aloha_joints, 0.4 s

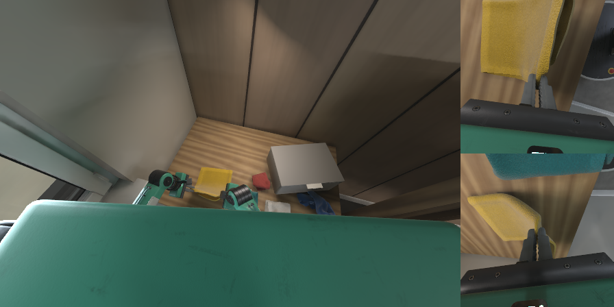R joints -16 -3 -33 108 0 -74 125, 345 47 928, 23 35 -91, -97 13 -20, 4. L joints -15 24 -11 113 38 -77 -84, 376 220 928, 14 -37 -92, -97 14 -21, 7. Torso joints 926. Base. Head 3 58. Camera 120 5 1702, 53 3 -85, 5 -100 0
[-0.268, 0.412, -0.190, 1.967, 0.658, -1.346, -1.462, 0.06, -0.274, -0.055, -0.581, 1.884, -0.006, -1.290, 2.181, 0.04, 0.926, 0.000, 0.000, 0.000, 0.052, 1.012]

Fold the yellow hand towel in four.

[-0.293, 0.419, -0.190, 1.978, 0.669, -1.462, -1.406, 0.06, -0.302, -0.067, -0.575, 1.887, 0.050, -1.392, 2.202, 0.00, 0.926, 0.000, 0.000, 0.000, 0.050, 1.011]
